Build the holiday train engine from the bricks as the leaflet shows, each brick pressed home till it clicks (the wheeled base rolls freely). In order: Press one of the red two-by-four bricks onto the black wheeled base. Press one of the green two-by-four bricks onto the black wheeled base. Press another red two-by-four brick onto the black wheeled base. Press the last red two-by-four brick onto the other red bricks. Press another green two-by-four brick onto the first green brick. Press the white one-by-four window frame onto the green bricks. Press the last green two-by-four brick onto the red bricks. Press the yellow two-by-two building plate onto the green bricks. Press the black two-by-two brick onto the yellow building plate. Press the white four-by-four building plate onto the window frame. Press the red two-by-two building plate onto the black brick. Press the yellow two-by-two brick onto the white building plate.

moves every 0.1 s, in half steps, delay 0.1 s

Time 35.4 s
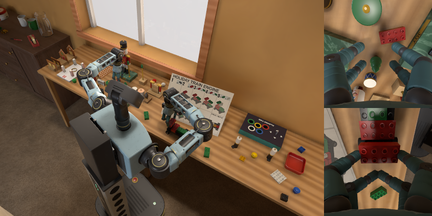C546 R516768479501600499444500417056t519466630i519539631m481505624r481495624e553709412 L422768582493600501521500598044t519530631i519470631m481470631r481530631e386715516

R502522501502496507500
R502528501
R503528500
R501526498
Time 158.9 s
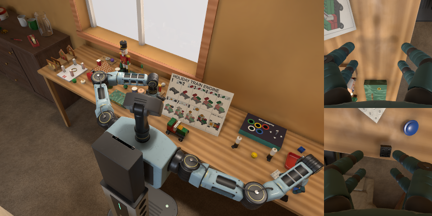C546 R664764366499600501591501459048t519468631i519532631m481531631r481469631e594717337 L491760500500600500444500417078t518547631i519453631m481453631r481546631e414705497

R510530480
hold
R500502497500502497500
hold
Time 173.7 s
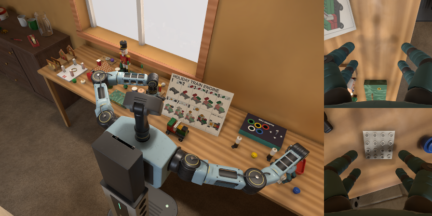C546 R667778391500600500553500415068t519458631i519542631m481542631r481458631e600722354 L491760500500600500444500417078t518547631i519453631m481453631r481546631e414704497

R498540499500500500500
R497524500
hold
hold
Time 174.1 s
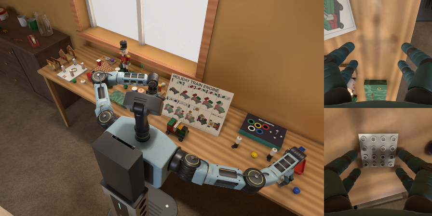C546 R667784391500600500553500415068t519458631i519542631m481542631r481458631e600724354 L491760500500600500444500417078t518547631i519453631m481453631r481546631e414704497

R497498498
hold
hold
Rt499512500i500488500m500488500r500512500
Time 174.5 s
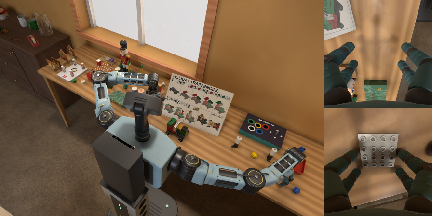C546 R667785390500600500553500415068t519458631i519542631m481542631r481458631e600724354 L491760500500600500444500417078t518547631i519453631m481453631r481546631e414704497

hold
Rt500512500i500488500m500488500r500512500
Rt500512500i500488500m500488500r500512500
Rt500508500
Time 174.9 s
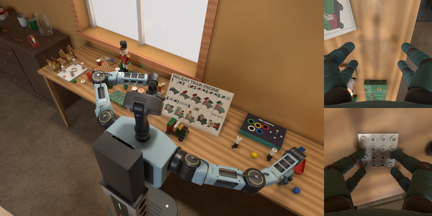C546 R667785390500600500553500415045t519470631i519531631m481531631r481470631e600724354 L491760500500600500444500417078t518547631i519453631m481453631r481546631e414704497

Rt500507499i500489498m500489498r500511498
R498496499t500508498i500486497m500488497r500512497
R498490499t500509497i500485496m500488496r500512496
R497476500t500510497i500484496m500491497r500509497
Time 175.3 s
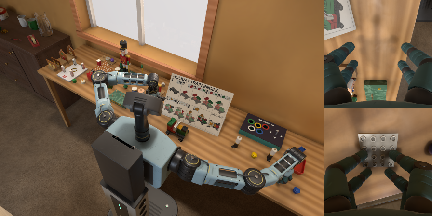C546 R667784390500600500553500415035t519475631i519526631m481518630r481482630e600724354 L491760500500600500444500417078t518547631i519453631m481453631r481546631e414704497

R497458500t500511497i500483495m500493498r500507498
R497454500t500512497i500482495
Ri500480494m500495499r500505499
Rt500513496i500479493m500496498r500504498
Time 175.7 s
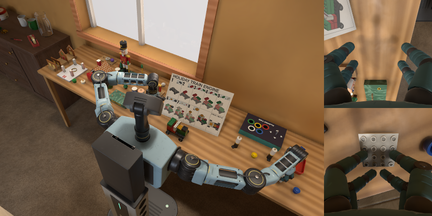C546 R667779390500600500553500415035t519476631i519526631m481510627r481490627e600723354 L491760500500600500444500417078t518547631i519453631m481453631r481546631e414704497

Rt500514496i500477493m500496498r500504498
Rt500515495i500476492m500496498r500504498
Rt500516495i500475491m500496498r500504498
R494492501500504500500t500517495i500474491m500495498r500505498 L497494500
R487470515500526500500t500518494i500472490m500494497r500506497 L497470500
R477444531500550500500i500471489m500493497r500507497 L498446499
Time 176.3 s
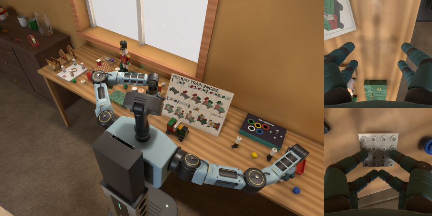C546 R667778391500600500552500415035t519476631i519526631m481507626r481494626e600722354 L491759500500600500444500417078t518547631i519453631m481453631r481546631e414704497

R470422545500570500500t500519493i500470488m500492496r500508496 L498450499
R466412552500578500500 L497468498
R465408554497582500500
R465408554497584500500i500471489m500494497r500506497
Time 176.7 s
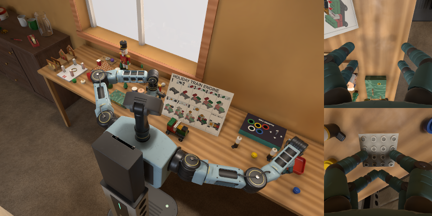C546 R664768396500600500523500403035t519476631i519526631m481506625r481494626e600720354 L491753500500600500444500417078t518547631i519453631m481453631r481546631e414702496

R466412552497582500500t500518494
R467418548500576500500
R475440534500554500500
hold
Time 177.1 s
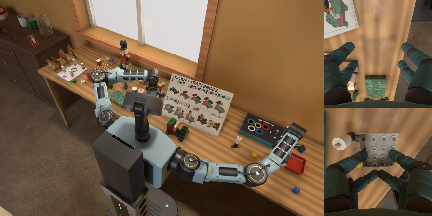C546 R659754405499600499478499402035t519476631i519526631m481506626r481494626e601717359 L491752500500600500444500417078t518547631i519453631m481453631r481546631e414702496

hold
hold
hold
hold
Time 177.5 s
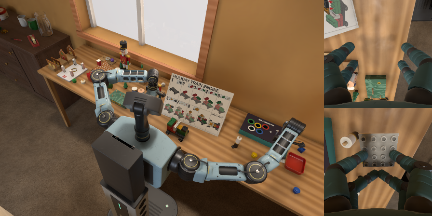C546 R657750407499600499465499406035t519476631i519526631m481506626r481494626e601716361 L491752500500600500444500417078t518547631i519453631m481453631r481546631e414702496

B500501500
B500505499
B500512497
B500519496
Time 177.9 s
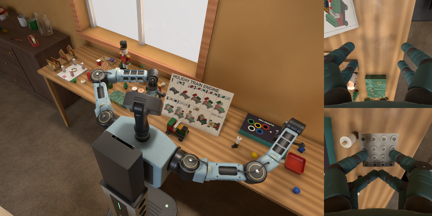C546 R657750407499600499465499406035t519476631i519526631m481506626r481494626e600716361 L490752500500600500444500417078t518547631i519453631m481453631r481546631e413702497

B500526495
B500532494
R497498500500502500500 B499538492
B499543491
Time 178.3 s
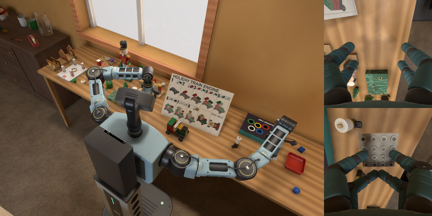C546 R647750411499600499464499407035t519476631i519526631m481506626r481494626e591716365 L482752507500600500442500418078t518547631i519453631m481453631r481546631e406702503

B500548490
B500553489
B500558488
B500562488
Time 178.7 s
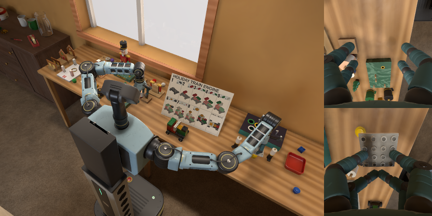C546 R630750418499600499460499408035t519476631i519526631m481506626r481494626e574716373 L468752518500600500440500420078t518547631i519453631m481453631r481546631e393702517

B500565487
B500568486
B500570486
B500572486
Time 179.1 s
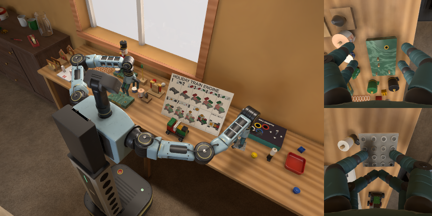C546 R607750427499600499456499410035t519476631i519526631m481506626r481494626e550716384 L449752534500600500437500423078t518547631i519453631m481453631r481546631e375702535

B500573485
B500574485
B500574485
B500573485
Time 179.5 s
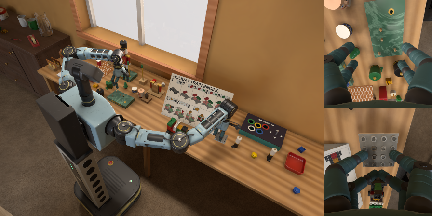C546 R583750439499600499453499412035t519476631i519526631m481506626r481494626e524716399 L430752553500600500433500425078t518547631i519453631m481453631r481546631e356702557

B500572485
B500571486
B500569486
B500565487
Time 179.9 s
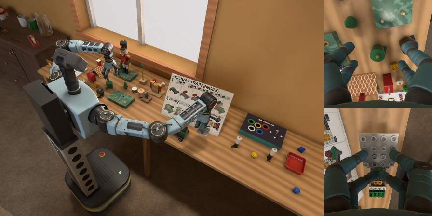C546 R559750452499600499449499414035t519476631i519526631m481506626r481494626e498716414 L412752572500600500430500428078t518547631i519453631m481453631r481546631e338702579

B500562487
B500558488
B500554489
B500549490
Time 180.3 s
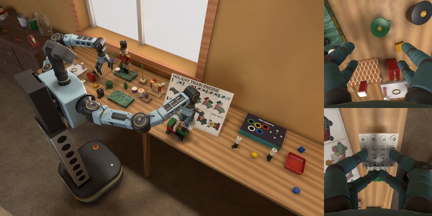C546 R540750463499600499446499416035t519476631i519526631m481506626r481494626e477716428 L397752589500600500427500431078t518547631i519453631m481453631r481546631e323702600

B500544491
B500538492
B500532494
B499526495
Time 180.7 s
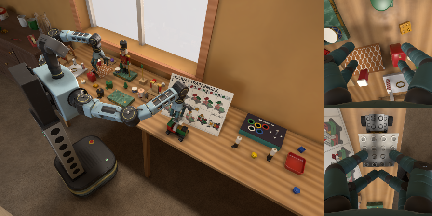C546 R527749472499600499443499418035t519476631i519526631m481506626r481494626e462716439 L387752601500600500426500433078t518547631i519453631m481453631r481546631e313702614

B499520496
B500513497
B500506499
hold
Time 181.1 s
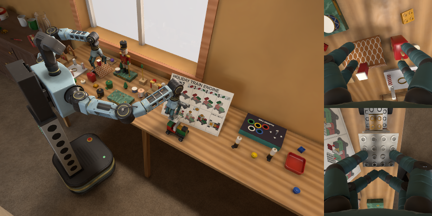C546 R521749475499600499443499418035t519476631i519526631m481506626r481494626e455716444 L383752606500600500425500434078t518547631i519453631m481453631r481546631e308702621

hold
hold
hold
hold
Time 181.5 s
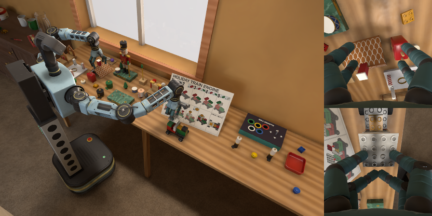C546 R521750475499600499443499418035t519476631i519526631m481506626r481494626e455716444 L383752606500600500425500434078t518547631i519453631m481453631r481546631e308702622

hold
hold
R496514505
R494532508
R494548508
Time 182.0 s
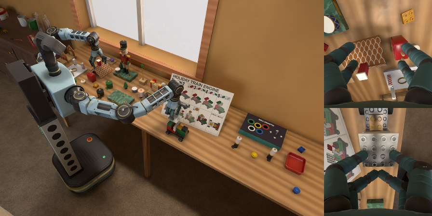C546 R521750475499600499443499418035t519476631i519526631m481506626r481494626e455716444 L383752606500600500425500434078t518547631i519453631m481453631r481546631e308702622

R495556506
R498546503
R498532503
hold
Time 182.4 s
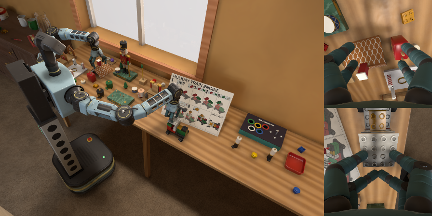C546 R521758476499600499443499418035t519476631i519526631m481506626r481494626e455719442 L383752606500600500425500434078t518547631i519453631m481453631r481546631e308702622

hold
hold
hold
R497498498500498500500
R497500498
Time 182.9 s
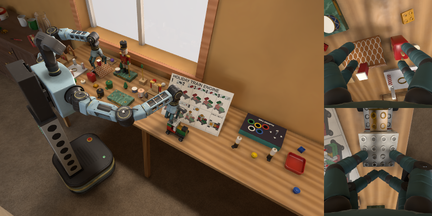C546 R521760476499600499443499418035t519476631i519526631m481506626r481494626e454719442 L383752606500600500425500434078t518547631i519453631m481453631r481546631e308702622

hold
R496504499
R496512499
R496520499
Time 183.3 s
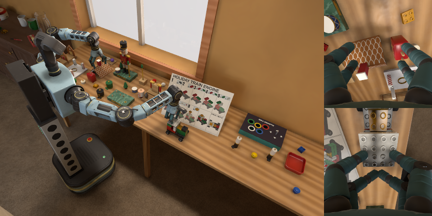C546 R521761476499600499443499418035t519476631i519526631m481506626r481494626e454719442 L383752606500600500425500434078t518547631i519453631m481453631r481546631e308702622

R496530499
R500538497
R502538497
R504534495t500521493i500468487m500491495r500509495
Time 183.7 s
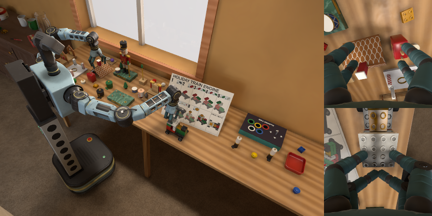C546 R520762477500600499443499418035t519476630i519526631m481506626r481494626e454720441 L382752606501600500425501434078t518547631i519453631m481453631r481546631e308702622

R504516495t500522492i500466486m500489494r500511494
R504502495t500523492i500465485m500488493r500512493
R504498495i500464485m500487493r500513493
Ri500464484
